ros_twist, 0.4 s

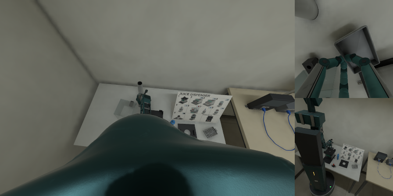R 501 -19 48, 1 0 -100, -92 -39 -1, 0, tips 0 -6 151, 9 5 152, -6 3 151. Base. Camera 94 -10 930, 47 -7 -88, -15 -99 0

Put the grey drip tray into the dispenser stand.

twist: {linear: {x: -0.003, y: -0.002, z: 0.101}, angular: {x: -0.02, y: -0.09, z: 0.99}}
gripper: {position: 0.039}
thumb: {thumb_x: 0.000, thumb_y: 0.000, thumb_z: 0.000}
index: {index_x: 0.000, index_y: 0.000, index_z: 0.000}
middle: {middle_x: 0.000, middle_y: 0.000, middle_z: 0.000}
cmd_vel: {linear: {x: 0.000, y: 0.000}, angular: {z: 0.000}}
